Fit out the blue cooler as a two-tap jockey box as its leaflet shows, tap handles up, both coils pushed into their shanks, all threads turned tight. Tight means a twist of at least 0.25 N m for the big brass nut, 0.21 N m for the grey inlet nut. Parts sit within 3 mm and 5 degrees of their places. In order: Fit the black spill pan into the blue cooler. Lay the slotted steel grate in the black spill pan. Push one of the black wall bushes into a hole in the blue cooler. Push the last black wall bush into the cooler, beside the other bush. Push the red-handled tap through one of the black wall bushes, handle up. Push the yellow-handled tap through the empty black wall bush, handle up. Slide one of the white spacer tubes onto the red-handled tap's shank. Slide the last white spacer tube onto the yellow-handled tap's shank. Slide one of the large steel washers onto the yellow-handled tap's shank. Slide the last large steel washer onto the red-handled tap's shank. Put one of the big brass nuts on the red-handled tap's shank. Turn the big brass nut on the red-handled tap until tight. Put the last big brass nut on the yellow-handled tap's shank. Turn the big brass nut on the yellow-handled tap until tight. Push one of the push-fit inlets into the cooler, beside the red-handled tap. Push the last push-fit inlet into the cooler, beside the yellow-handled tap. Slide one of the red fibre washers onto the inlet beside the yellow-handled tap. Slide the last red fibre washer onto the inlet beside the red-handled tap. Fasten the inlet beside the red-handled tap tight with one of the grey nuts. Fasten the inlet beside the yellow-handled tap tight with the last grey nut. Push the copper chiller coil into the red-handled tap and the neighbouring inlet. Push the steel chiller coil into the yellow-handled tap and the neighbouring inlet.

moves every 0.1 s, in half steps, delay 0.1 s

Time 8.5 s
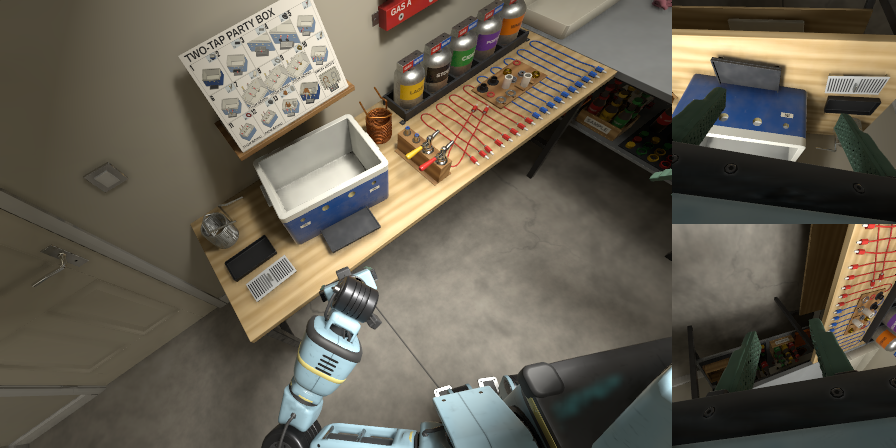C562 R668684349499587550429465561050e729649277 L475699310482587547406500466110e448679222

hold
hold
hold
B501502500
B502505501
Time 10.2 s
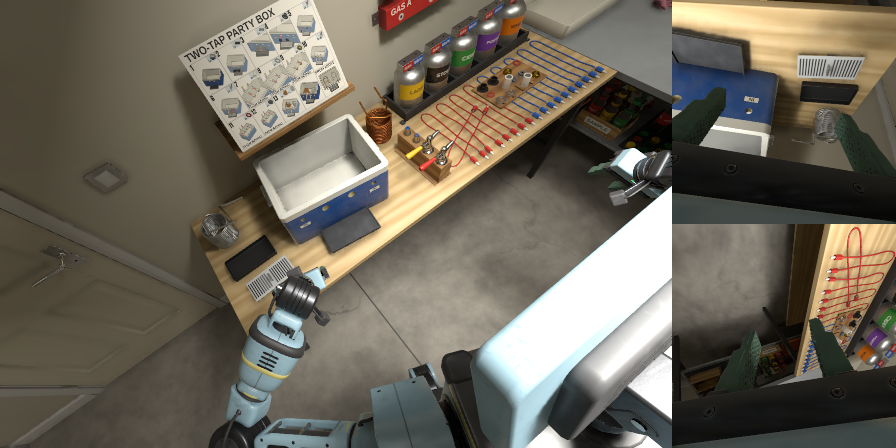C562 R630684360497587550426464558050e696649290 L439699312480587546408500462110e418679223

B517537507
B517538508
B517539508
B517540508
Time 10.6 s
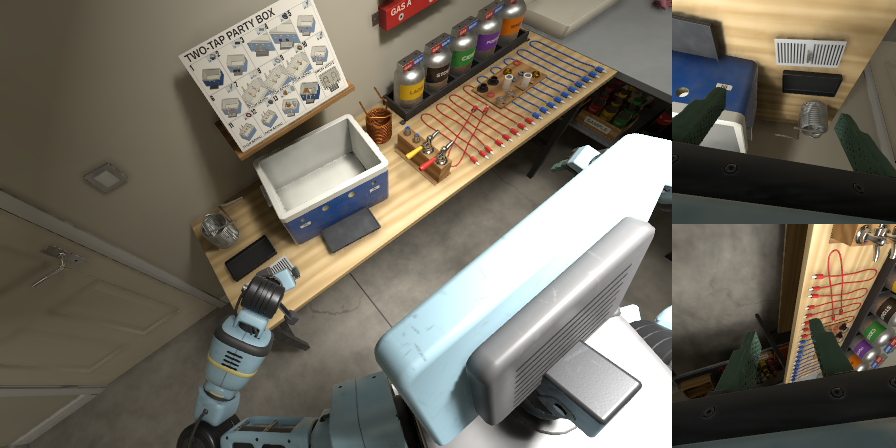C562 R611684365496587550425464556050e677649296 L422699313480587546408500460110e401679223

B518540508
B518540508
B518539508
B517538508
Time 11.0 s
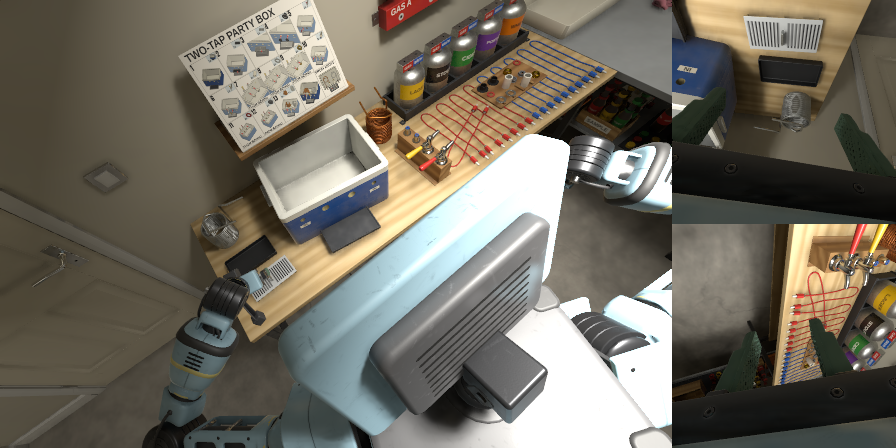C562 R587684370495587550424465554050e657649303 L399699313478587545410500457110e382679223

B516538507
B516537507
B516535507
B515533507
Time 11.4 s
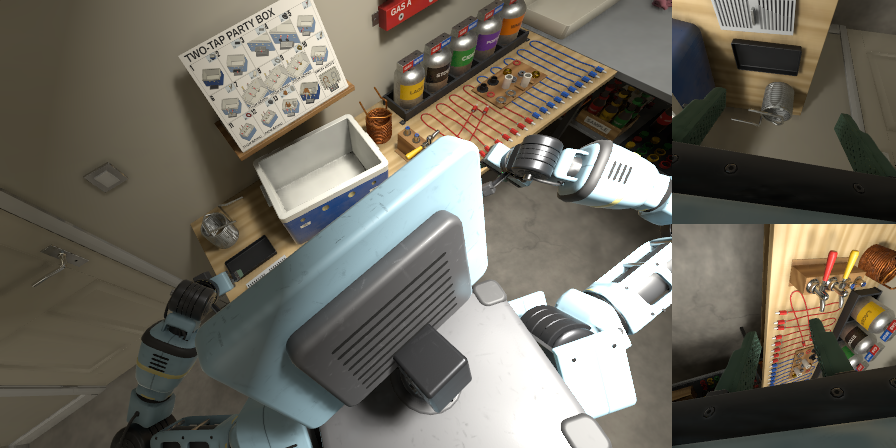C562 R569684373494587550423464553050e638649308 L382699313478587545410500456110e366679222

B514531506
B513529506
B512526506
B511524505
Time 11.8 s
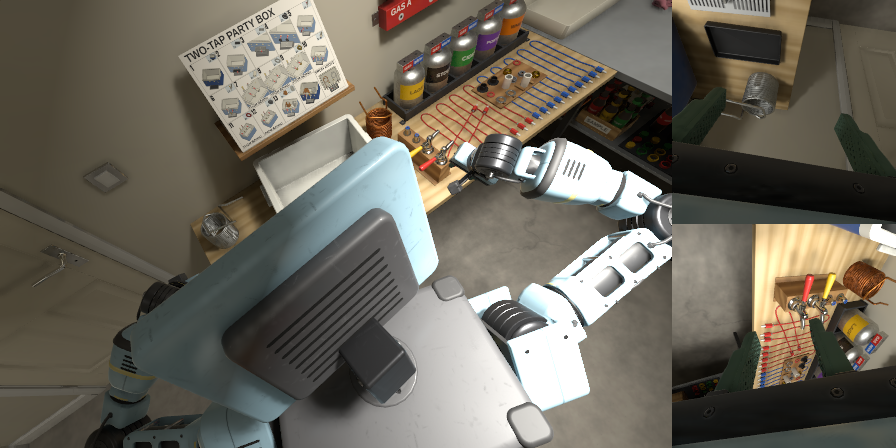C562 R551684376493587550422465551050e623649312 L366699312477587544411500454110e352679221

B509521504
B508518503
B507515503
B506513503
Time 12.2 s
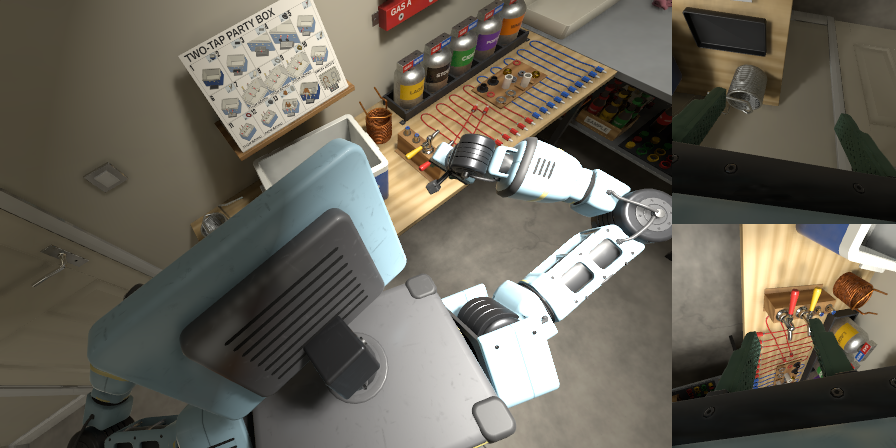C562 R543684378493587550421465550050e614649315 L358699312476587544412500453110e344679221

B504509502
B502506501
hold
hold
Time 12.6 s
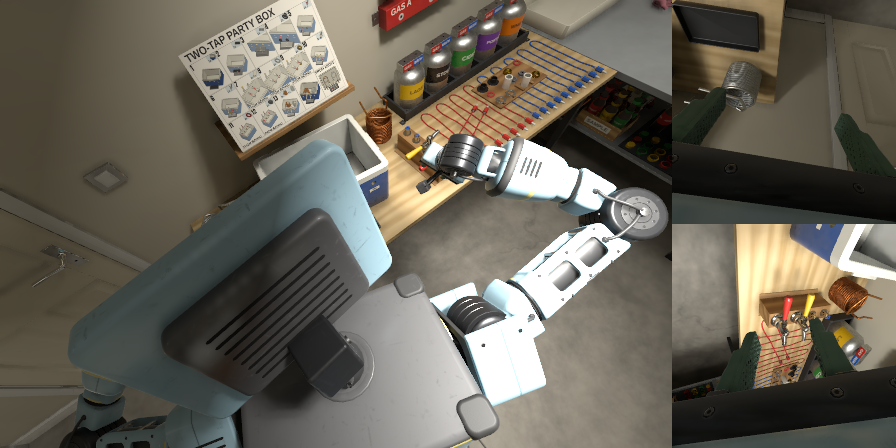C562 R539684378492587549421465550050e610649315 L354699312476587544412500453110e340679221

hold
hold
hold
hold
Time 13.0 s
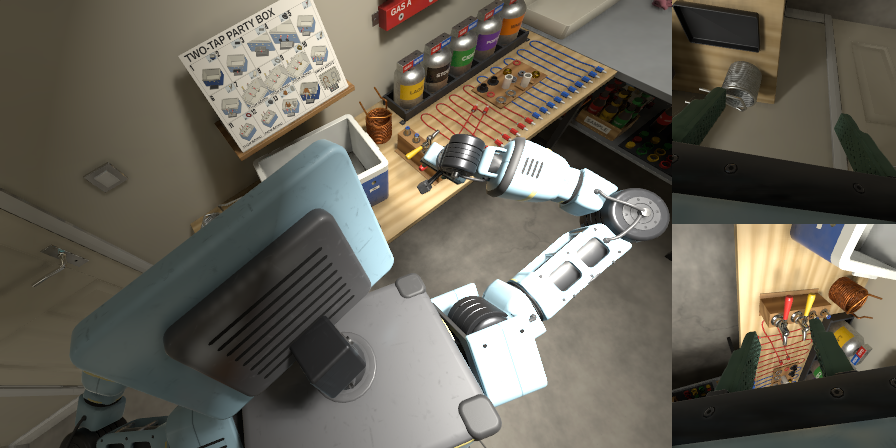C562 R539684378492587549421464550050e611649315 L355699312476587544412500453110e341679221

hold
hold
L500522513504516500493
L501546527508534497480
L501568536511548496500
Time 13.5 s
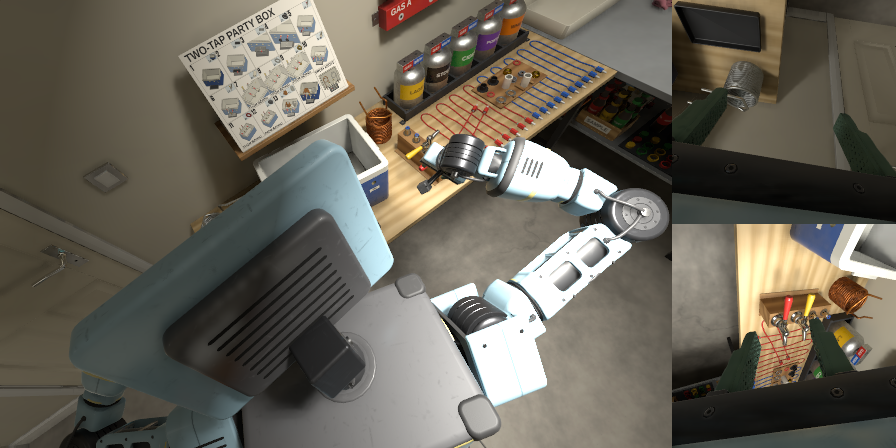C562 R540684378492587549421464550050e610649315 L355704314482586549407502463090e341678217

L501578540515556496488
L502586543517560497500
L502586543517562497487
L505586542516562494500
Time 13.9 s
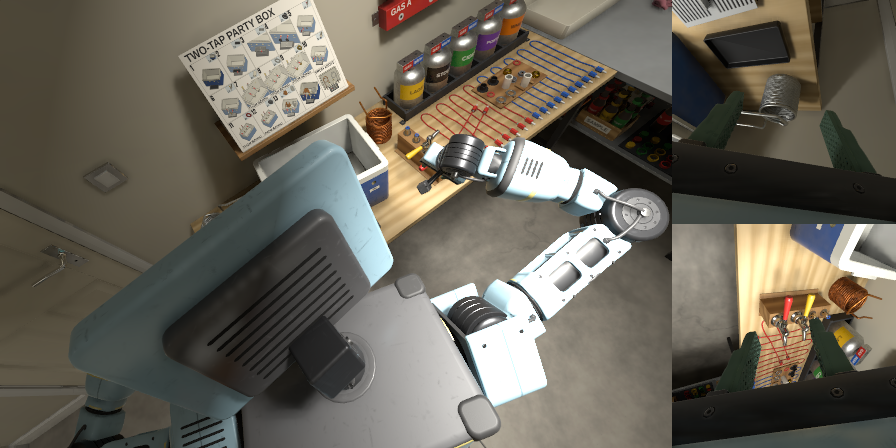C562 R540684378492587549421464550050e610649315 L355722323509580560400506506065e343684213

L502582538515560496488
L501582536515558496500
L502582534515558496487
L503582532517560497500
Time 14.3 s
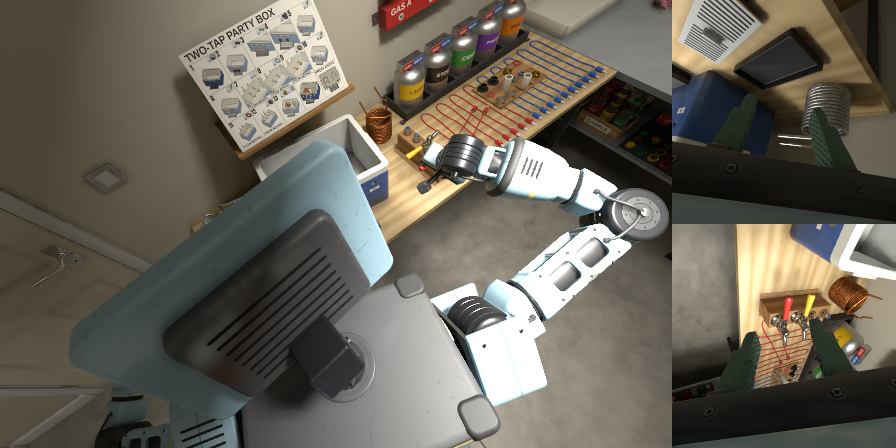C562 R539684378492587549421464550050e610649315 L356737330534573559410507543046e348700223

L503582532517558497500
L502572529515552496494
L503558523512542499500
L502540514507528499500
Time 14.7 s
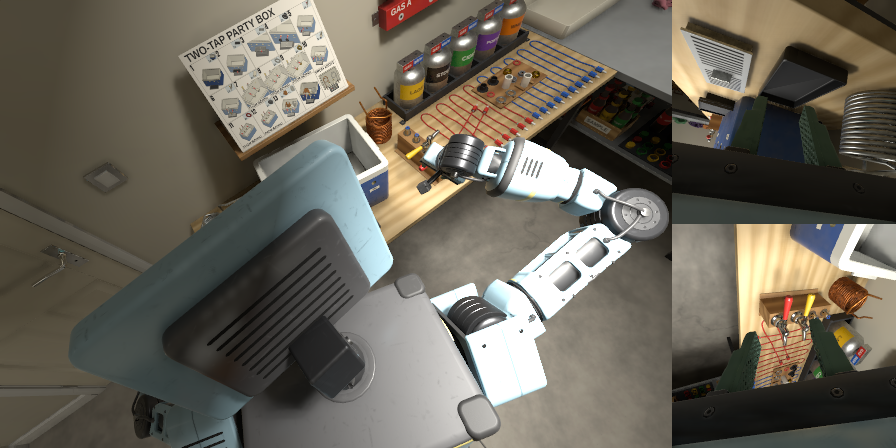C562 R539684378492587549421465550050e610649315 L357755338560565547438501578034e355711241

hold
L498504499502502501500
hold
L498502499499500502500
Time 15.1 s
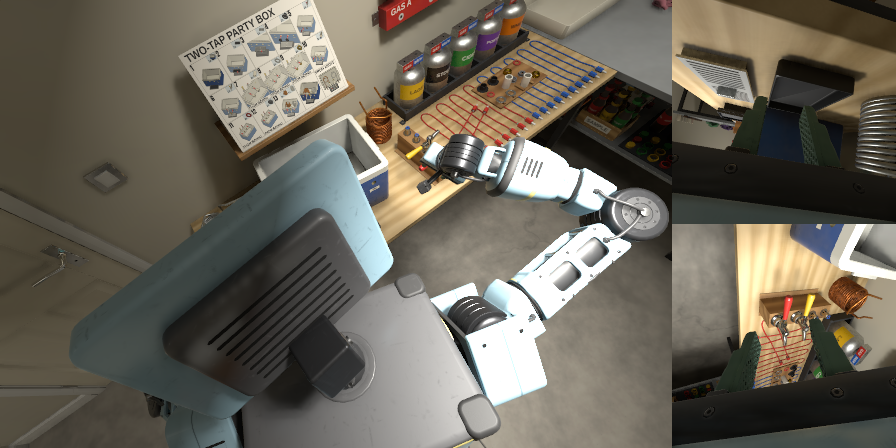C562 R539684378492587550421464550050e610649315 L357757338563564544443500582034e356711245

hold
hold
L520502505
L540504509500498500500
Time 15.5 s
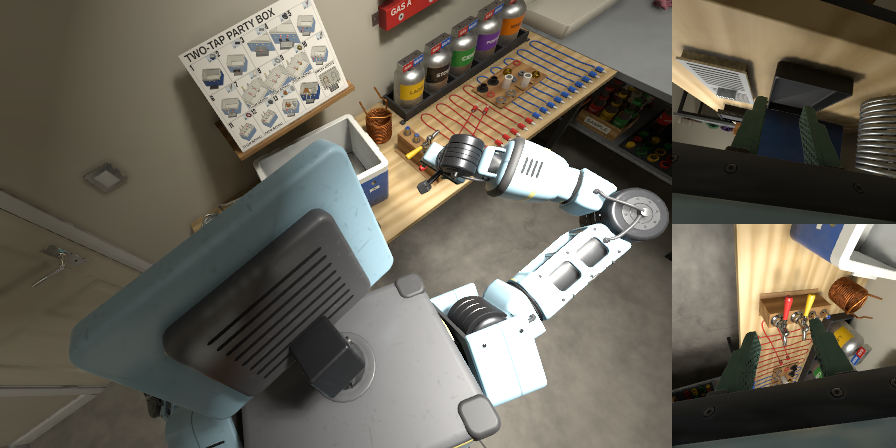C562 R539684378492587549421464550050e610649315 L358757339563564544443500582034e356712245

L555510519
L563516526500498500496
L565520536
L560522541500500500493
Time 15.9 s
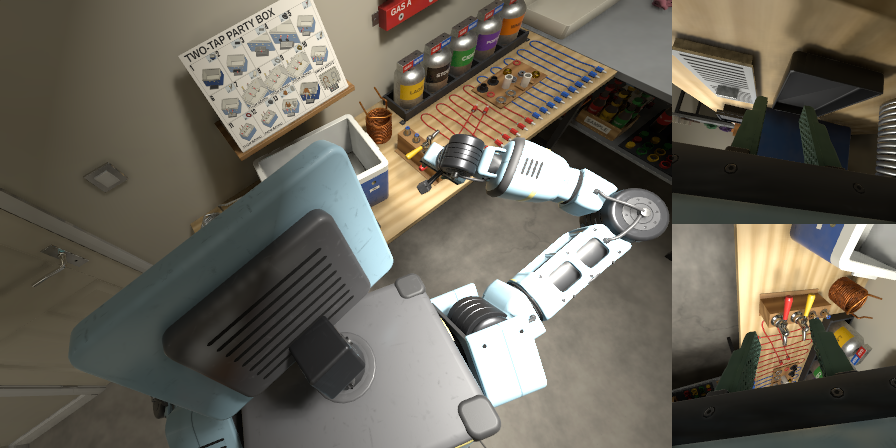C562 R540684378492587549421464550050e610649315 L371760344562564545441500581030e360716245

L551522539
L542522533
L530522525
L525522518500498500496
